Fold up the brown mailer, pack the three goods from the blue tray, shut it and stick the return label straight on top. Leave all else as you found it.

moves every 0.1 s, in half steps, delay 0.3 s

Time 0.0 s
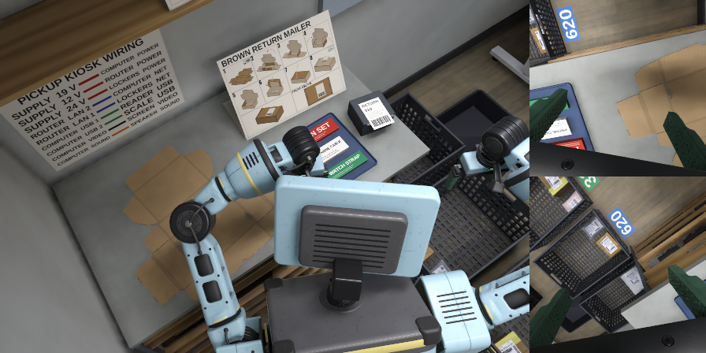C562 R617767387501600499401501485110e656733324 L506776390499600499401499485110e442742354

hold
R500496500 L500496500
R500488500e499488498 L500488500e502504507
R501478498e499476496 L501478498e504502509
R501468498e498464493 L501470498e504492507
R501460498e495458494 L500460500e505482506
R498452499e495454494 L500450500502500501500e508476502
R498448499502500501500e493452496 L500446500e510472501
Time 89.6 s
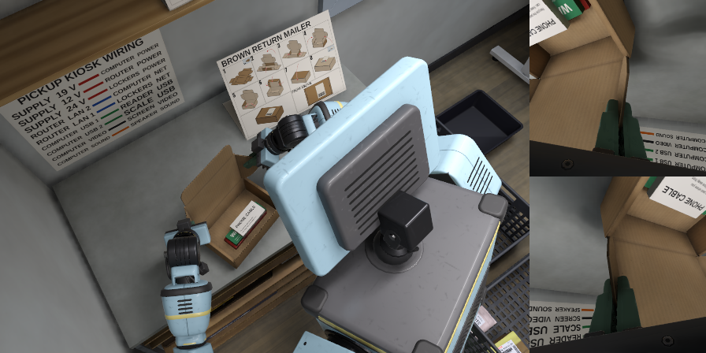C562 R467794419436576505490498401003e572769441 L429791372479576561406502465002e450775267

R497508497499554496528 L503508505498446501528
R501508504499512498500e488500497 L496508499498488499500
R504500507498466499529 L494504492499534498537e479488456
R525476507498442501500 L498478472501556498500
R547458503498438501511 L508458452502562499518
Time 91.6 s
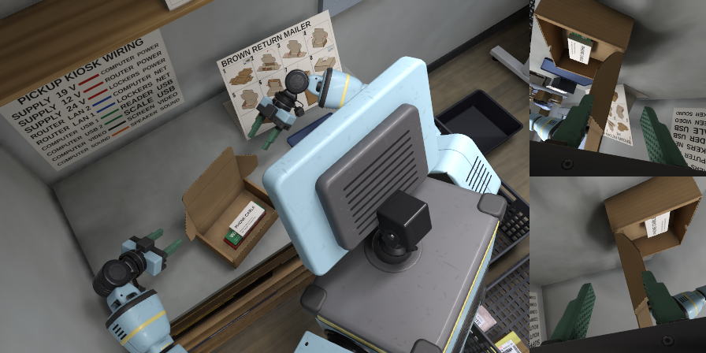C562 R474790437445553435574495433054e575764444 L415787362549553569417506555054e444765272

R500500500
L501502498500500500500
hold
hold
hold
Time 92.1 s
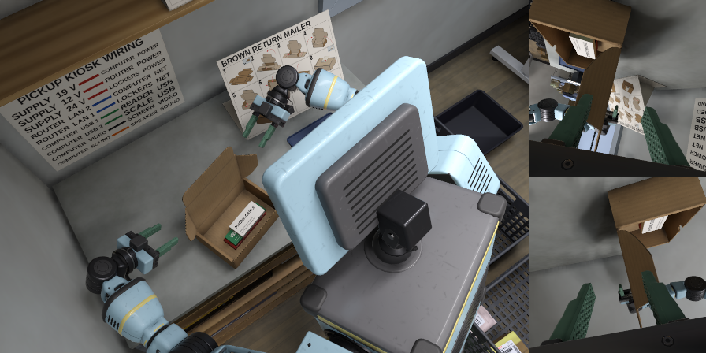C562 R472791438448548429579496439054e569765442 L414789364555548568421504561057e444763279

hold
hold
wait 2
L498502499
hold
hold
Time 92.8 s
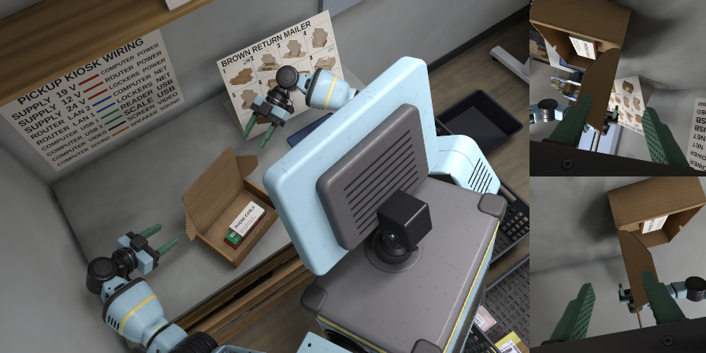C562 R472791438448549430579495439054e569765442 L414789364555548568421504561057e444763279

hold
R474500469502500501500 L518500524501500502500
R452500438501500502500e478508491 L535500546
R461500432 L544502540
R485498445 L543500523
R491500454 L542500521
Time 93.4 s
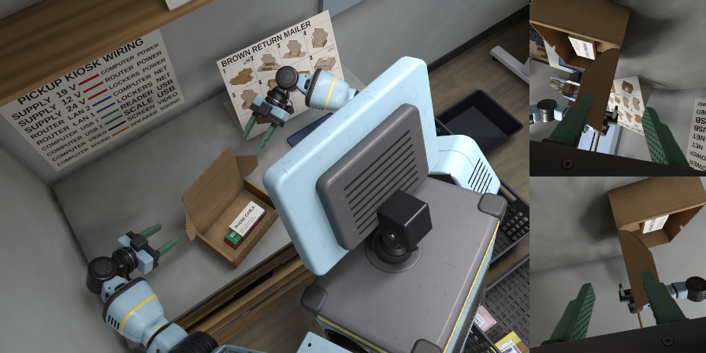C562 R467792431448549430579497439054e566766441 L417789369555549568421503561057e445764280

R484498456500500500497 L538498528500500500495
R475500457 L535500535
R469502457500500500484 L532502541500500500484
R466502459 L531500543
R469500464500500500475 L528500539502498501474
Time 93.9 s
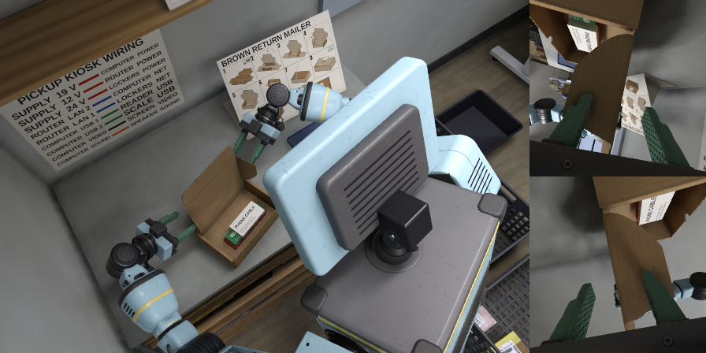C562 R463791420448549430579497439051e565769439 L427789375555549568421503561052e448769281

R478500477 L519500528e503498511
R489498488 L508500515
R495500496500500500497 L501500504500500500497
hold
hold
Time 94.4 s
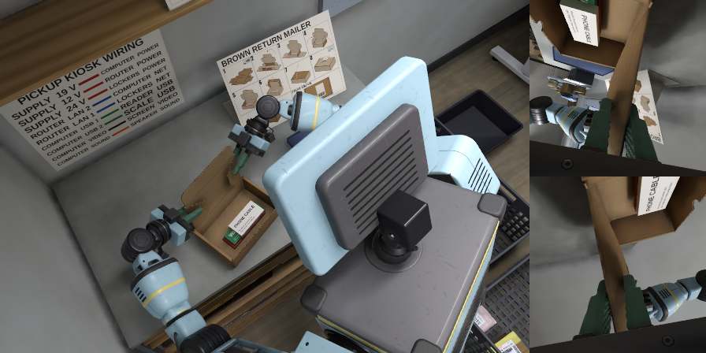C562 R456791411448549430579497439013e560770437 L433789384554549568421502561013e449769285

R500500500500502500495 L500500500498500499495
R500500500500502500495 L500500500498500499495
hold
hold
R505502504512502516500 L504502501513498514500
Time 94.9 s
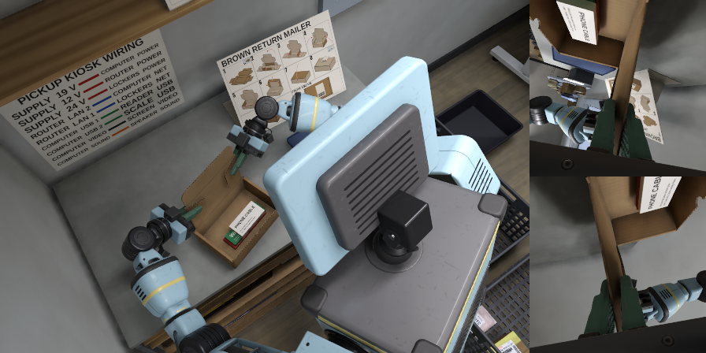C562 R455791411448549430579497439008e559770437 L434789384555549568421503562008e449769285

R511504505525502530500 L509504505525498530500
R513508506529502536500 L513508506529498538500
R512512508529502538500e551514503 L510512507529498538500
R510516509529502538500 L508516507529498536500
R508518509525502535512 L506516508528496533500
